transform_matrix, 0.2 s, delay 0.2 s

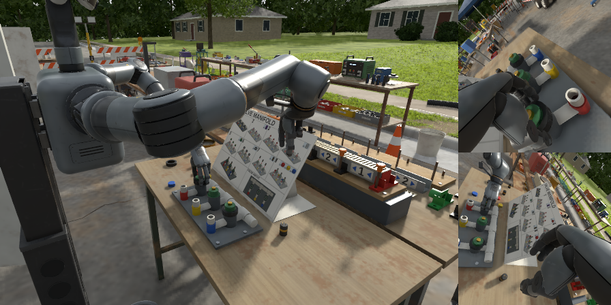R 520 -361 369, 0 0 -100, 54 84 0, 46, tips 17 16 124, 26 78 125, 6 78 125, -13 40 67. L 449 75 87, 0 0 -100, 3 100 0, 61, tips 18 -6 124, 27 -83 125, 6 -84 125, -14 -43 57. Base. Camera -14 -903 665, 49 78 -39, 85 -53 0
right matrix: -0.843 0.538 -0.005 0.520 0.538 0.843 0.001 -0.361 0.005 -0.002 -1.000 0.369; gripper: 0.046; thumb: 0.017 0.016 0.124; index: 0.026 0.078 0.125; middle: 0.006 0.078 0.125; ring: -0.013 0.040 0.067
left matrix: -0.999 0.034 -0.004 0.449 0.034 0.999 0.003 0.075 0.004 0.003 -1.000 0.087; gripper: 0.061; thumb: 0.018 -0.006 0.124; index: 0.027 -0.083 0.125; middle: 0.006 -0.084 0.125; ring: -0.014 -0.043 0.057
base: 0.000 0.000 0.000

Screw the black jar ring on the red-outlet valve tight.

right matrix: -0.843 0.538 -0.005 0.520 0.538 0.843 0.001 -0.361 0.005 -0.001 -1.000 0.369; index: 0.027 0.078 0.125; ring: -0.013 0.040 0.066
left matrix: -0.995 -0.096 -0.007 0.450 -0.096 0.995 0.003 0.077 0.006 0.004 -1.000 0.086; gripper: 0.069; thumb: 0.017 -0.003 0.124; index: 0.028 -0.089 0.125; middle: 0.006 -0.089 0.125; ring: -0.013 -0.041 0.065
